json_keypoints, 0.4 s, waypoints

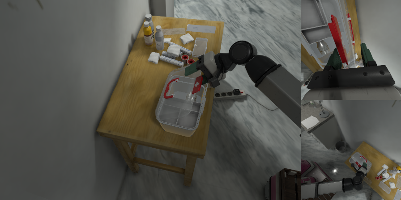R 454 779 209, -16 79 -60, 5 61 79, 50. Camera -63 733 845, 51 22 -83, 26 -96 -10
{"arm": {"points": [473.4, 684.7, 281.1, 452.3, 757.6, 181.7, 455.9, 800.4, 237.2]}}

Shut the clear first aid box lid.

{"arm": {"points": [431.0, 633.7, 233.8, 426.9, 714.6, 140.1, 427.0, 749.6, 190.4]}}
